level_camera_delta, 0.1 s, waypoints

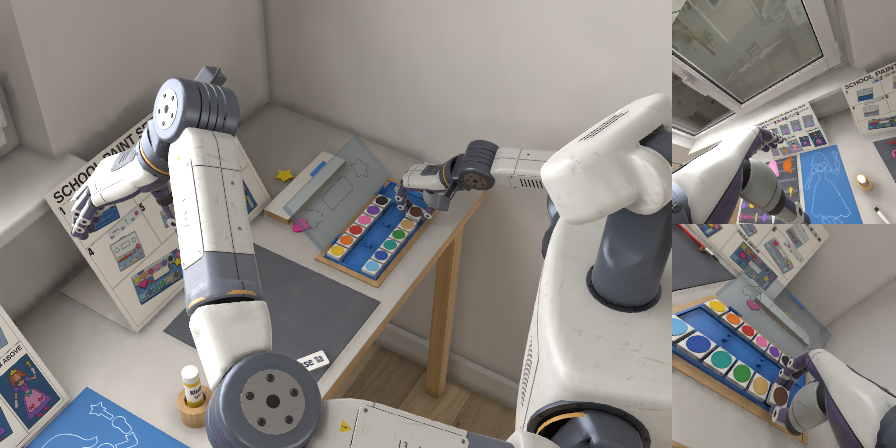R 147 1285 1377, -6 99 14, -82 -13 56, 25, tips 15 26 124, 24 65 125, 7 66 125, -10 42 56, -22 41 51. L -252 792 827, 0 100 0, 98 0 -21, 96, tips 15 12 123, 21 -106 124, 4 -106 125, -13 -107 122, -28 -104 102. Base. Camera 1310, -1 69 72, 100 1 0

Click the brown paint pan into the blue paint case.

R500505500500499500486t502519495i498489497m499491497r501499500l501499501 L500500500 B500500500
